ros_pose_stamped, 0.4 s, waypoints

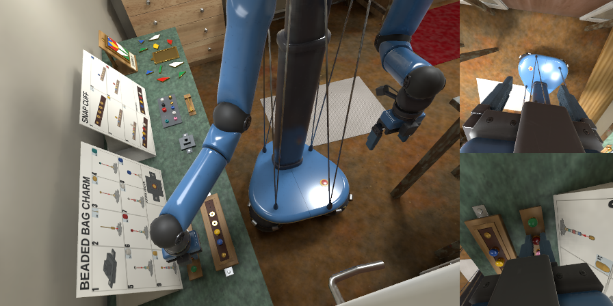R 441 -543 30, 0 0 -100, 7 -100 0, 16. L 293 115 143, 0 0 -100, 0 -100 0, 94. Base. Camera 668 -386 817, -57 4 -82, 22 97 -11
right_pose: {position: {x: 0.4411, y: -0.5427, z: 0.0300}, orientation: {x: 0.999, y: 0.034, z: 0.002, w: 0.000}}
right_gripper: {position: 0.0165}
left_pose: {position: {x: 0.2929, y: 0.1153, z: 0.1427}, orientation: {x: -1.000, y: 0.000, z: 0.000, w: 0.000}}
left_gripper: {position: 0.0940}
base: {forward: 0.0000, left: 0.0000, turn_left: 0.000}

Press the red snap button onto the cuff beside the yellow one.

right_pose: {position: {x: 0.4188, y: -0.5183, z: 0.0640}, orientation: {x: 0.999, y: 0.034, z: 0.002, w: 0.000}}
right_gripper: {position: 0.0089}
left_pose: {position: {x: 0.2927, y: 0.1154, z: 0.1429}, orientation: {x: -1.000, y: 0.000, z: 0.000, w: 0.000}}
base: {forward: 0.0002, left: 0.0000, turn_left: 0.000}
